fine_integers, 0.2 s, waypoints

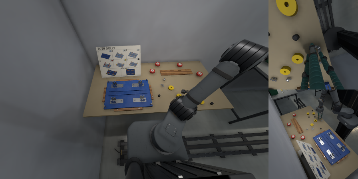R 320 -292 25, 6 3 -100, -93 -36 -7, 43. Base. Camera 12 164 734, 56 -4 -83, -6 -100 0
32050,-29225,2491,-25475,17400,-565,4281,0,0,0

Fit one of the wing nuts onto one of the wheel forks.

31850,-29211,3091,-24534,16761,-1536,4062,9,-52,0
